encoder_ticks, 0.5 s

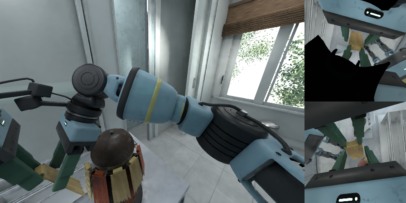R joints 130 -8 -74 71 123 -87 -50, 379 184 384, -38 38 -85, 72 70 -1, 55. L joints 146 56 -75 126 120 -99 -149, 358 206 410, 15 -16 -98, -72 -70 1, 27. Torso joints 396. Base. Camera 211 -7 601, 94 -7 -34, -7 -100 0
3525,1960,1206,2850,3442,1055,1483,55,3706,2686,1193,3479,3419,924,353,27,396,0,0,2048

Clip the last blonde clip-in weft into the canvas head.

3525,1962,1206,2852,3442,1055,1483,34,3706,2686,1193,3479,3419,924,353,15,396,0,0,2048
